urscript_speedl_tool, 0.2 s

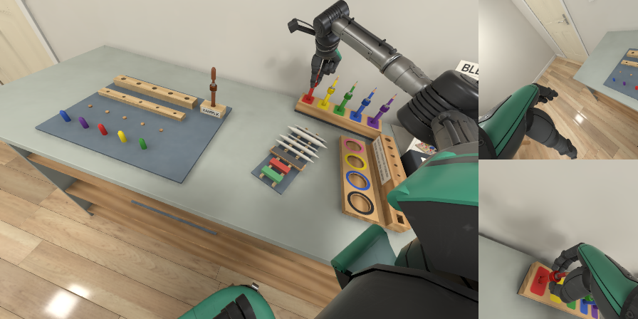R 306 298 646, 10 99 -8, 56 1 83, 19, tips 15 29 124, 24 63 125, 7 63 126, -10 43 56, -22 42 51. L -453 -76 97, 0 100 0, 76 0 -65, 96, tips 15 12 123, 21 -106 124, 4 -106 125, -13 -107 122, -28 -104 102. Base. Head -32 39. Camera 1213, 9 76 65, 99 -11 0

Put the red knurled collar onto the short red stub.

speedl(in_tool([-0.004, -0.005, 0.000, -0.26, -0.05, -2.14]), a=5) # right
rq_move(196) # right
set_thumb([0.000, 0.000, 0.000]) # right
set_index([0.000, 0.000, 0.000]) # right
set_middle([0.000, 0.000, 0.000]) # right
set_ring([0.000, 0.000, 0.000]) # right
set_little([0.000, 0.000, 0.000]) # right
speedl(in_tool([0.000, 0.000, 0.000, 0.00, 0.00, 0.00]), a=5) # left
rq_move(0) # left
set_thumb([0.000, 0.000, 0.000]) # left
set_index([0.000, 0.000, 0.000]) # left
set_middle([0.000, 0.000, 0.000]) # left
set_ring([0.000, 0.000, 0.000]) # left
set_little([0.000, 0.000, 0.000]) # left
set_base([0.000, 0.000, 0.00])
set_head([0.00, 0.00])
